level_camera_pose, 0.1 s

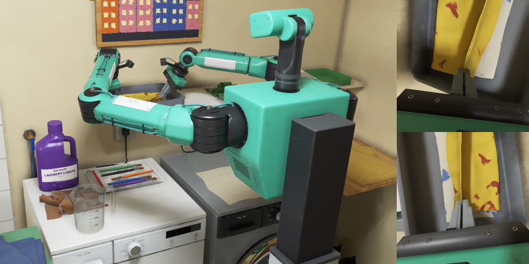R -124 633 1969, -52 85 11, -45 -38 81, 2. L -329 629 1887, -3 91 41, 43 38 -82, 2. Base. Camera 991, 2 38 93, 100 -5 0
R469658742448585511455462581002 L418657722497591541543538418002 B500500500

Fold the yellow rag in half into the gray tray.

R469658742448585510455462581000 L418657722497591541543538418000
